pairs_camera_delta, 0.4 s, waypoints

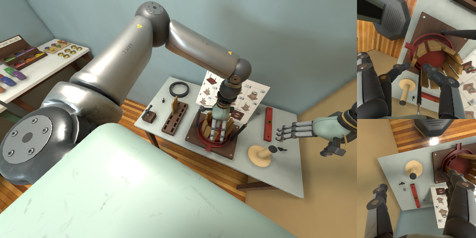R 465 90 448, -1 54 84, -85 -44 28, 126, tips 0 -75 145, 23 74 147, 0 74 147, -23 74 147. L 191 26 630, -1 60 80, 10 -79 60, 27, tips 0 23 145, 23 -98 134, 0 -22 147, -23 -97 134. Base. Camera 798, 0 -53 -85

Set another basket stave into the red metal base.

R: position x=-2 y=-1 z=+0 rotation rx=+0.1 ry=+0.6 rz=-0.2 index index_x=+0 index_y=+0 index_z=+0 middle middle_x=+0 middle_y=+0 middle_z=+0 ring ring_x=+0 ring_y=+0 ring_z=+0 | L: position x=-100 y=-53 z=+19 rotation rx=-0.3 ry=-13.5 rz=-22.1 grip=-1 thumb thumb_x=+0 thumb_y=+0 thumb_z=-1 index index_x=+0 index_y=-5 index_z=-4 middle middle_x=+0 middle_y=+0 middle_z=+0 ring ring_x=+0 ring_y=-7 ring_z=-6 | base forward=+0 left=+0 turn_left=+0.0
